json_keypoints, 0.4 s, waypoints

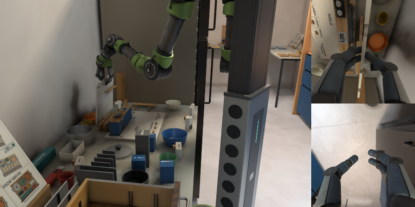R 172 -618 150, 0 0 -100, 88 48 0, 23, tips 0 -21 146, 12 20 147, -12 20 147. L 629 186 260, 0 0 -100, 87 49 0, 0, tips 0 9 144, 12 -7 147, -12 -8 146. Base. Camera -543 1169 640, 60 -73 -32, -77 -63 0
{"right": {"points": [172.6, -618.4, 270.0, 153.2, -628.8, 150.0, 191.2, -607.9, 149.9], "thumb": [0.0, -20.6, 145.6], "index": [11.5, 20.0, 146.7], "middle": [-11.5, 19.8, 146.7]}, "left": {"points": [628.9, 186.0, 380.0, 637.9, 190.9, 260.0, 620.5, 181.0, 260.0], "thumb": [0.0, 9.3, 144.0], "index": [11.5, -7.5, 146.6], "middle": [-11.5, -7.5, 146.1]}, "base": [0.0, 0.0, 0.000]}

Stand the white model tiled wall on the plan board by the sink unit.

{"right": {"points": [172.4, -618.6, 269.9, 152.9, -629.1, 149.9, 191.3, -608.0, 149.8], "thumb": [0.0, -20.9, 145.6], "index": [11.5, 20.3, 146.8], "middle": [-11.5, 20.0, 146.9]}, "left": {"points": [629.0, 185.8, 382.2, 637.8, 190.9, 262.2, 620.5, 180.9, 262.2], "thumb": [0.0, -13.6, 130.8], "index": [11.5, 11.9, 136.6], "middle": [-11.5, 11.0, 136.3]}, "base": [0.0, 0.1, 0.000]}
